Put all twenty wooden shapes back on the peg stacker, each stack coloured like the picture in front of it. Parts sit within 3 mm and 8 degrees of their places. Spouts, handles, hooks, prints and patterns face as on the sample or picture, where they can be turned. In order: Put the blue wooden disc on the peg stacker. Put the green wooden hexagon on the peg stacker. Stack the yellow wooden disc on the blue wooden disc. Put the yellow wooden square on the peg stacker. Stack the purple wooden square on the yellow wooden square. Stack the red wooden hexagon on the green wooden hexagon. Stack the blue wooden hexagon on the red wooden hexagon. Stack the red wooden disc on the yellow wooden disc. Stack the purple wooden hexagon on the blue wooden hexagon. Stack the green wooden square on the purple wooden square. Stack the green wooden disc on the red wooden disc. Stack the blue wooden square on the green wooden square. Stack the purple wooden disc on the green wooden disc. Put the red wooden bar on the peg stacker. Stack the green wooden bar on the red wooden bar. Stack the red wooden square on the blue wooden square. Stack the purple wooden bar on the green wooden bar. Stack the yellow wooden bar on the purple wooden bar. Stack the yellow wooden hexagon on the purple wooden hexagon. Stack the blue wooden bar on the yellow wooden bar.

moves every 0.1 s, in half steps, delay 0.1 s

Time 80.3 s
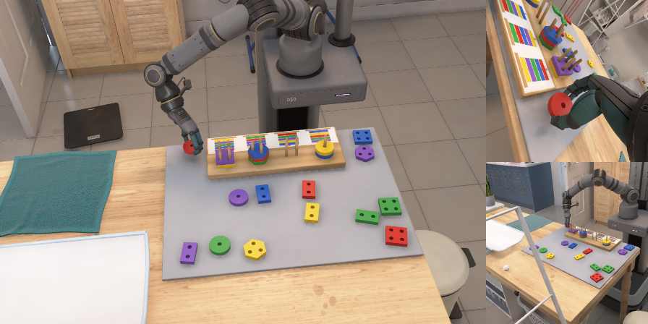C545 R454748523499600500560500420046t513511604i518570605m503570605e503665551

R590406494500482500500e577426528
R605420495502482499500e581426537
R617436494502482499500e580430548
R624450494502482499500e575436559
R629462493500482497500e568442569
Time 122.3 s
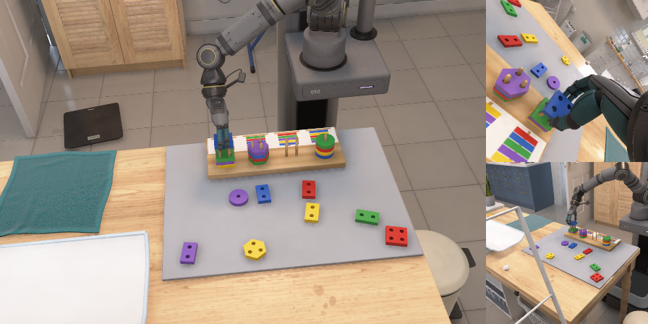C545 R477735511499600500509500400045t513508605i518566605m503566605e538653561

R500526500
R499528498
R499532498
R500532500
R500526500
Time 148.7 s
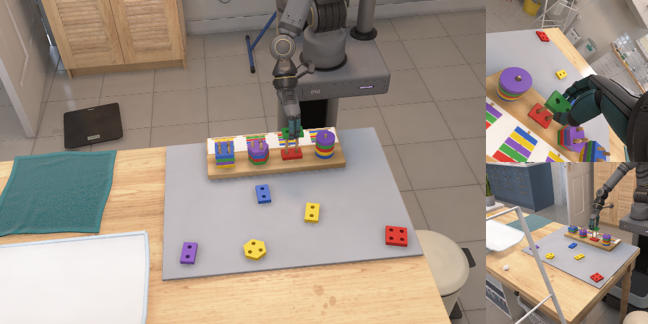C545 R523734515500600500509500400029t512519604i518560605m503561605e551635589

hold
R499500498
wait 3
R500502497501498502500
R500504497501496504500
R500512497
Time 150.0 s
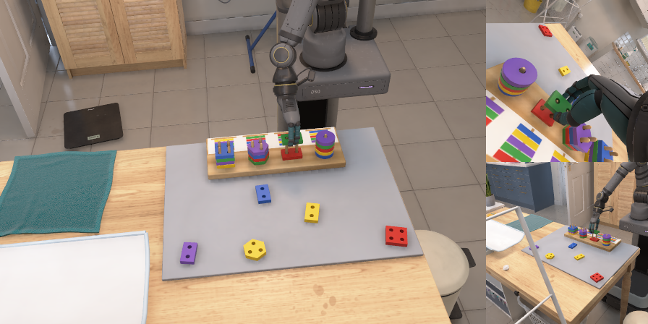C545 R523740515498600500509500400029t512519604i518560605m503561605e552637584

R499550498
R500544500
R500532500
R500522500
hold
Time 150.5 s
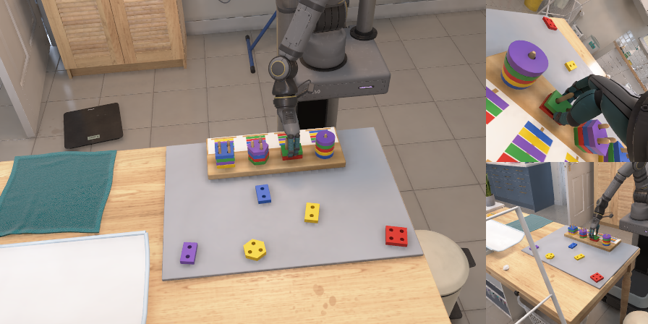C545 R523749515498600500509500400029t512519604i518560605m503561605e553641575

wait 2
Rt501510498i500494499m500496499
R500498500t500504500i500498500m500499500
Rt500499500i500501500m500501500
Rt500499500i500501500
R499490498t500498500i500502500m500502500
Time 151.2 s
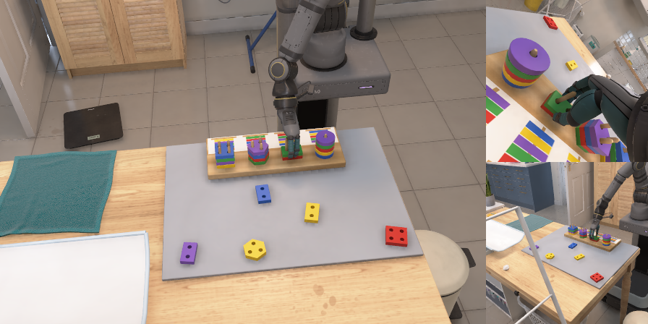C545 R523750515498600500509500400032t512517605i518561605m503562605e553641574

R499476498t500498500i500502500m500503500
R499448498500500497500t500494500i500506500m500506500
R502424496t500489500i500511500m500510500
R514404482500504497500t500485500i500515500m500514500
R530400463500506497500i500511500
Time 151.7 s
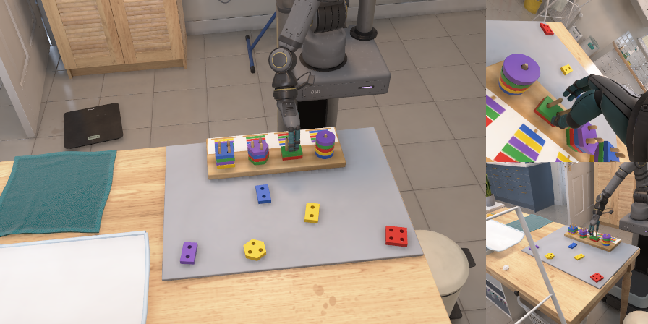C545 R523740515500600500509500400048t512509605i518570605m503570606e552638581

R553422437500508500500
R571450417500510500500
R586480403500510500500
R589496398500510500500
R590510400499510498500
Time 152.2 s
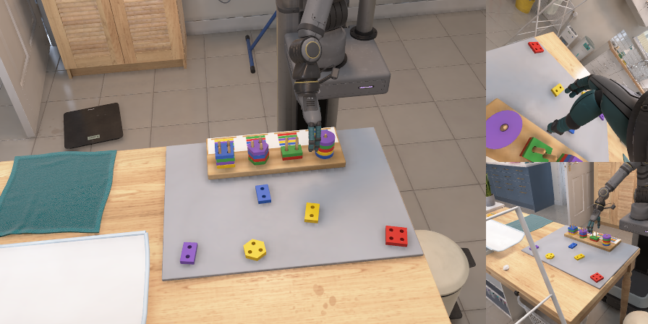C545 R537727499500600501503501400066t512500605i518578605m503579605e556636586

R590518400499510498500e576546428
R589526401499512498500
R587532402500512500500
R584536402500510500500
R583542403499510498500
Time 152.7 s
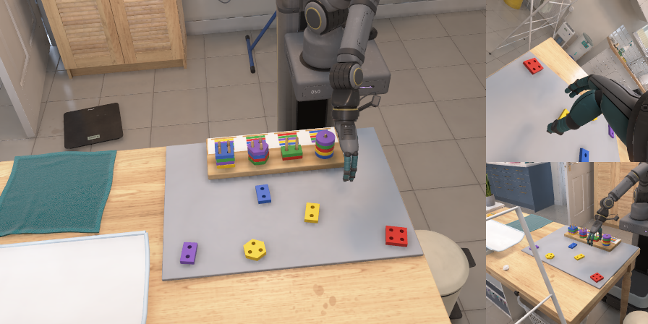C545 R556732476500600501494501400066t512500605i518578605m503579605e572647570

R583546403497510500500
R581552407497510500500
R575556413497510500500
R567560422499510498500
R553558437499508498500
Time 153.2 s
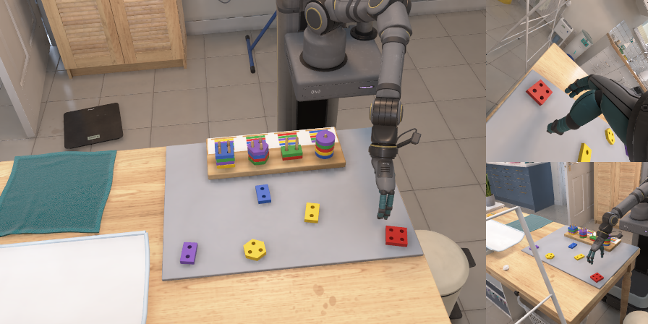C545 R575743455500600501487500401066t512500605i518578605m503579605e585669556

R539556452499506498500
R522546469499506498500
R513536483
R504520495
R499508498
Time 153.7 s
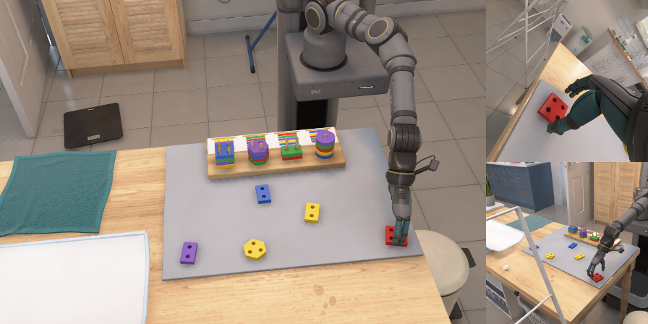C545 R582753447500600501483501402066t512500605i518578605m503579605e584687549

hold
hold
hold
R497510500t500504500i500494500m500495500
R497520500t500510500i500489500m500489500
R497526500t500511500i500488500m500488500
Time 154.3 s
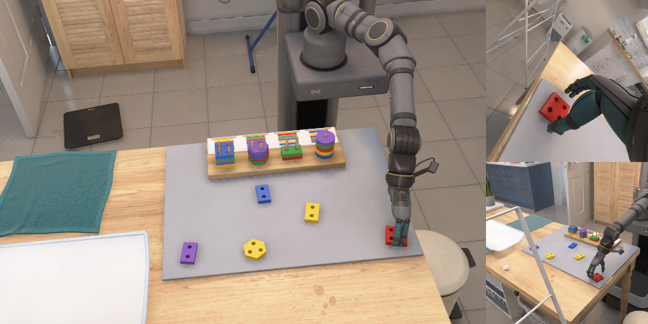C545 R582755447500600500483500402062t512501605i518575605m503577606e584688549

R497522500t500510500i500495500m500495500
R497514500t500503500i500496500m500495500
Rt501501500i500498500m500499500
Rt501506499i500494499m500497499
Rt501509499i500494499m500497499
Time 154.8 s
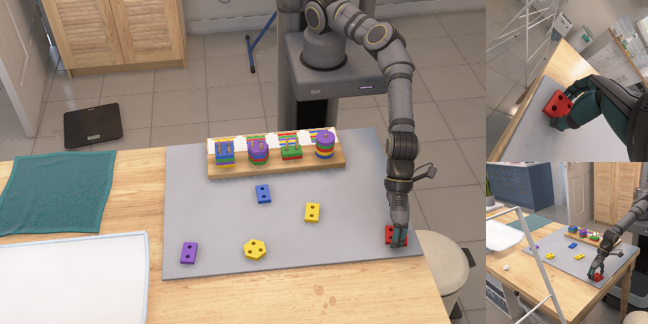C545 R582759446500600500483500402047t513508605i518568605m503568606e584690548

Rt500512499i500493499m500496499
Rt500513499i499492499m500495499
Rt500514499i499491499
R498498501t501515498i499490499m500494499
R498486501i500490499
R494474502
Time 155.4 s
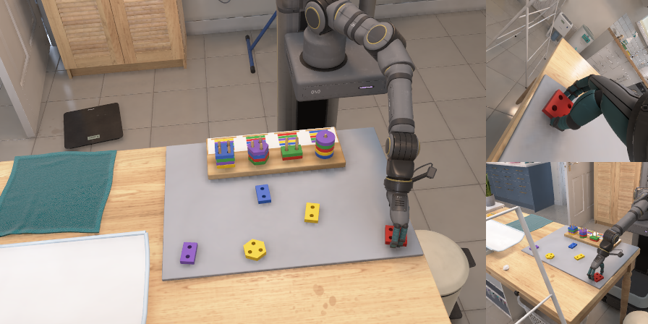C545 R582759446500600500483500402045t512509604i517566605m503567605e584690548

R477460512498498501500
R453454527498496501500e507436520
R427454543500494500500e496414525
R409458556500494500500e479404525
R399464561500494500500e459402525
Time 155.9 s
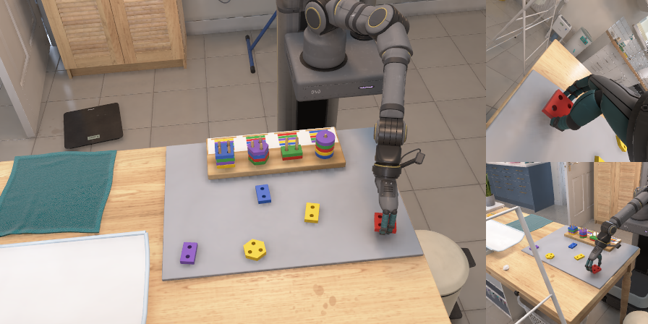C545 R573750452500600499485499401045t512509604i518566605m503567605e584680551

R397468565500492500500e444406526
R394470565503492500500
R394472565503492500500
R393476563503492500500
R393476563500492500500
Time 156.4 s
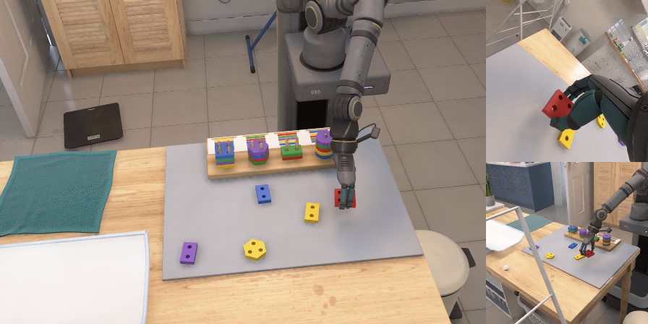C545 R550743466500600499491500400045t512509604i518566605m503567605e572659557

R393478563500492500500
R393478563500492500500
R394480565501492502500
R393480563501492502500e450476526
R394482565502492499500e456482522
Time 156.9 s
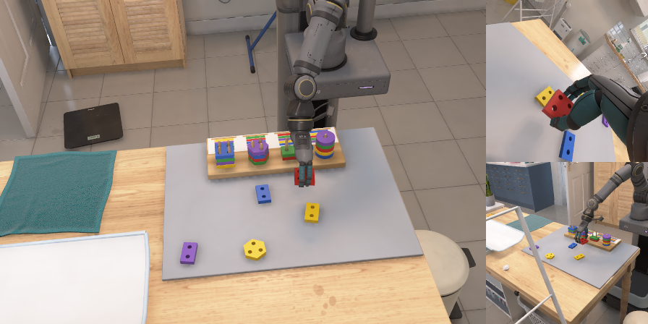C545 R526738481500600499497499400045t512509604i518566605m503567605e555648564

R393484563502492499500
R391484564500492500500
R393486563500492500500
R393486563500492500500
R393488563500492500500
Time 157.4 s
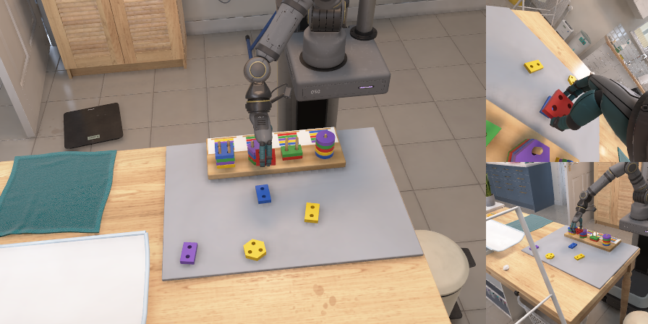C545 R502735495500600499503499400045t512509604i518566605m503567605e545645569

R397490560501492502500
R405494556503494500500
R421498548503494500500
R438502537
R459506525500498500500
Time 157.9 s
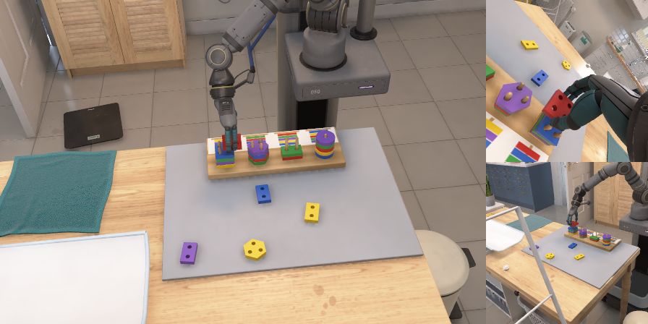C545 R481733508500600500509500400045t512509604i518566605m503567605e535647569

R475508516
hold
hold
R499500498
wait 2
R500502497
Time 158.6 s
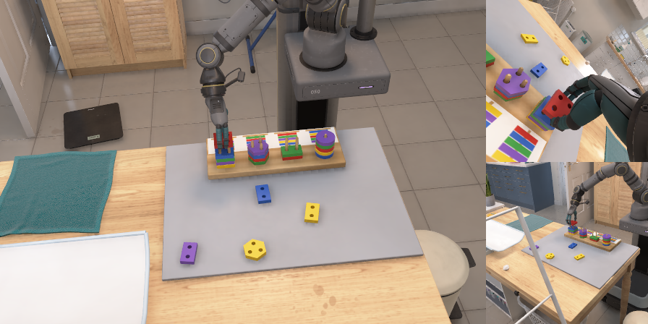C545 R477734511500600500509500400045t512509604i518566605m503567605e531649569

R500506497500500497500
R500514497
R500520500
R500526500
R500528500
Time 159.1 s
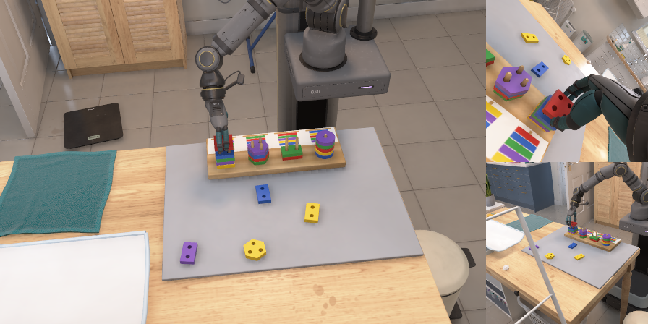C545 R477737511501600500509500400045t512509604i518566605m503567605e530650568

R500524500
R502518499
R502510499
hold
Rt500515499
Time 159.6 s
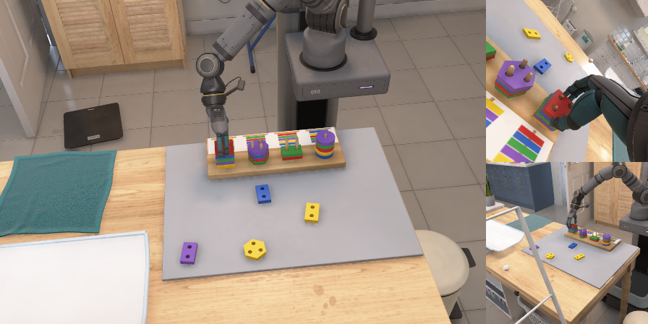C545 R477741511501600500509500400045t512509604i518566605m503567605e529652566

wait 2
Rt500507500i500495500m500498500
R500500500t501500500i500501500m500501500
Rt500499500
R500498500t500499500i500502500m500502500
R500492500t500498500i500502500m500502500e508500497
R500482500t500497500i500503500m500503500
R502464499t500493500i500509500m500509500
R499448498500500503500t500492500i500511500m500511500
R500448500
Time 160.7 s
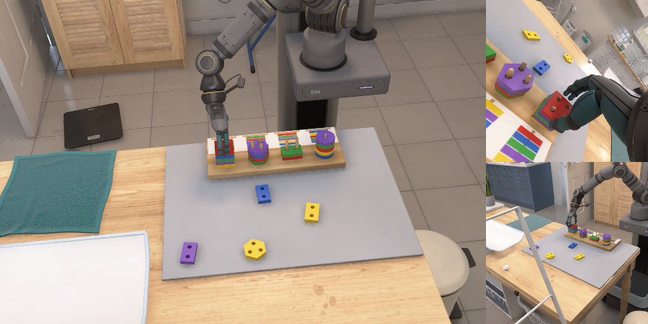C545 R477738511501600500509500400055t512504605i518571605m503572605e531651567

R500460500
R500478500
Rm501501500
hold
hold
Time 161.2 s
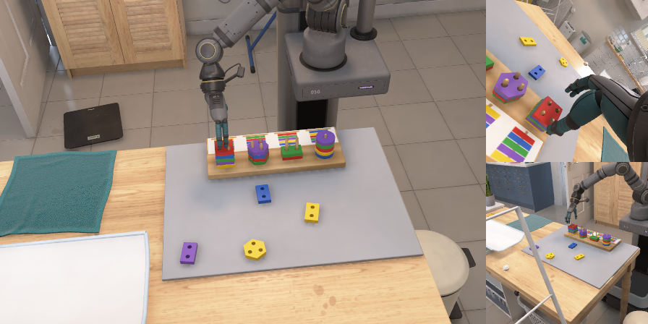C545 R477731511500600500509500400070t512498604i518580605m503580605e533648569

hold
B500494500
B500484500
B500472500
R496500498 B500461500
B500452501
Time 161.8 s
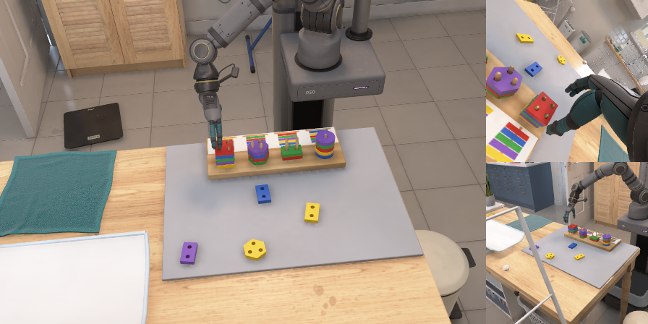C545 R471731510500600500509500400070t512498604i518580605m504581605e527648569

B500444501
B499438500
B499434500
B500433501
B500434501
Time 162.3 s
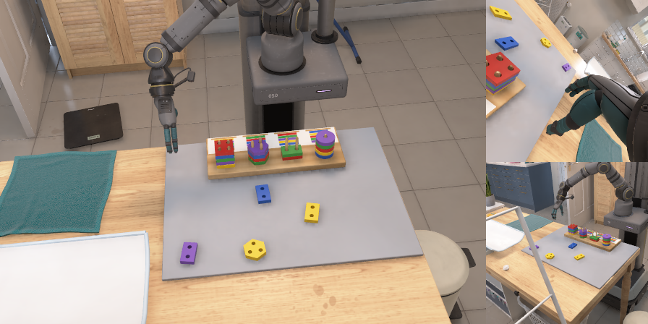C545 R441730508500600500509500400070t512498604i518580605m504581605e497648566

B500436500
B500441500
B500448500
B500456501
B500466501
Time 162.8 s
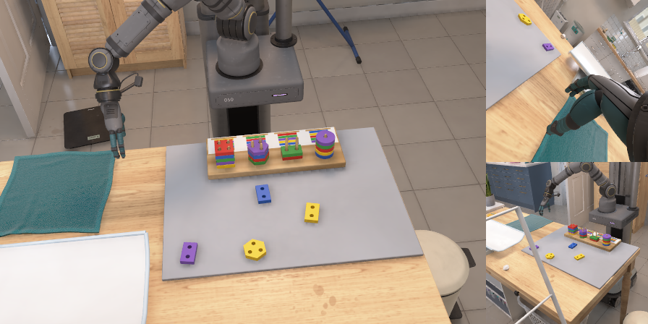C545 R408731504500600500509500400070t512498604i518580605m504581605e464648563

B500477500
B500489500
hold
hold
hold
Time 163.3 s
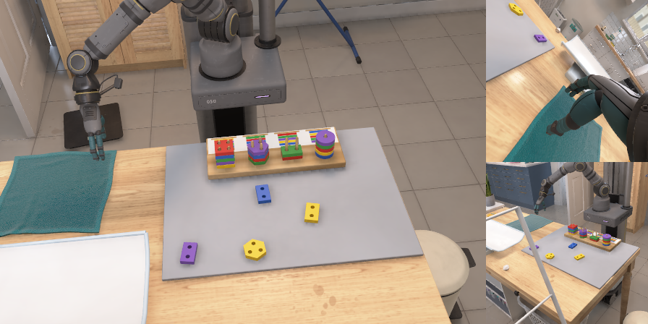C545 R398731503500600500510500400070t512498604i518580605m504581605e454648562

hold
R514504485500502500500t501499500i500502500m500501500
R530508466
R551514444500504500500i500501500
R563520430500506500500
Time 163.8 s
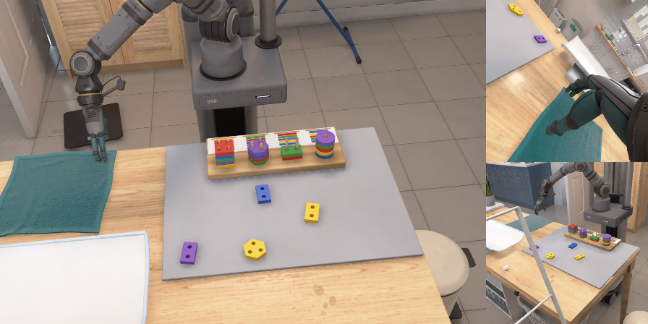C545 R401731501500600500509500400072t513497604i518582605m504581605e455648562

R575524419500506500500
R580526412500508500500
R585526409500508500500
R585526409500508500500
R585526409500508500500
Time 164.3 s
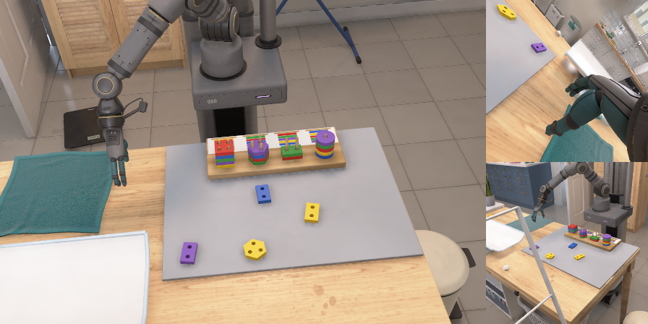C545 R416736483500600500504500400072t513497604i518582605m504582605e461651556

R583528407498508501500
R583528407498508501500e544544456
R582530409498508501500e546552454
R583530410500506500500e546560454
R583532410499506498500e544566458
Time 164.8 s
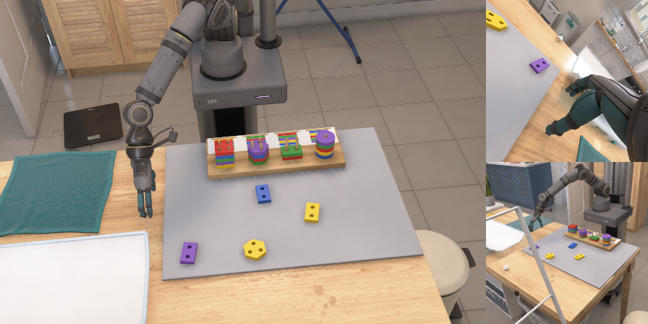C545 R435743462500600501498501400072t513497604i518582605m504582605e470659546

R578532414499506498500
R573532420497508500500
R562532433498506501500
R549528445498506501500
R535526463
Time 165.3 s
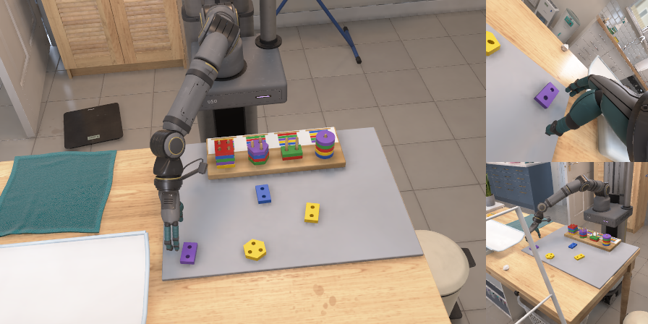C545 R452750444500600500492500400072t513497604i518582605m504582605e479675537

R521520478
R510512490
hold
hold
R499500498
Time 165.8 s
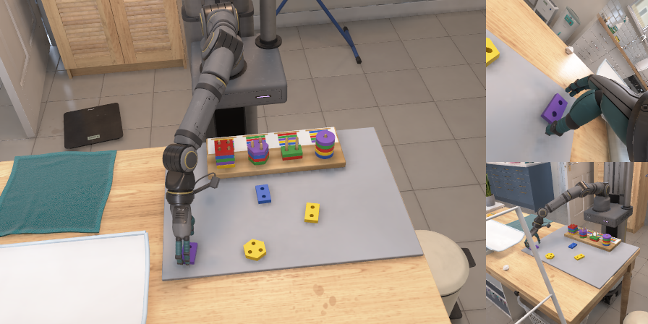C545 R457754438500600500491500400072t513497604i518582605m504582605e480683535

hold
hold
R498508501t500503500i500497500m500497500
R498518501t500509500i500492500m500492500
R497524500t500512500i500488500m500488500
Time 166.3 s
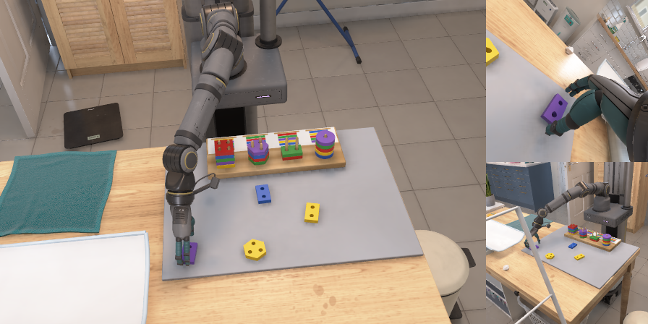C545 R457755438500600500491500400071t513497604i518581605m504581605e480683535

R499522498t500506500i500498500m500496500
Rt500505500i500497500m500498500
Rt500509500i500494500m500498500
Rt500514499i499490499m500495499
R498500501
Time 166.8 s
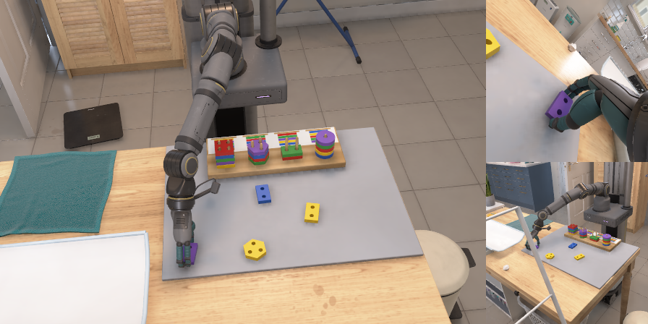C545 R457759438500600500491500400053t513507605i518573605m504573605e479686535

Rt501514499i500490500m500494500
R498498501i500490500m500494500
R500486500
R502474503500498500500
R512466516500488500500
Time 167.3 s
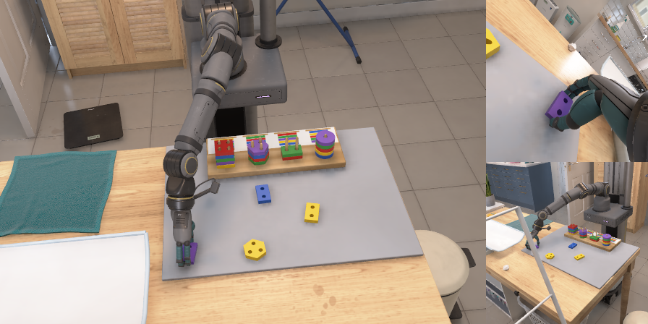C545 R456758438500600500491500400051t513508605i518571605m504572605e479685535

R526464533502476499500
R542464551502466499500
R553466563500458500500e503416535
R558470569500454500500e501420539
R559472571500452500500
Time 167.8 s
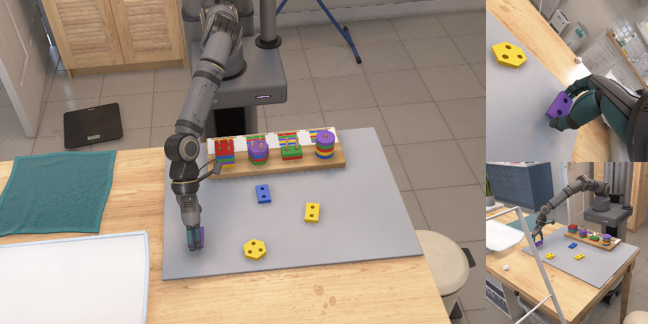C545 R463751446500600500509500400051t513508605i518571606m504572605e480672539

R560474573502452499500
R560474573502454499500
R559476571502454499500
R559476571502454499500
R557478572502454499500
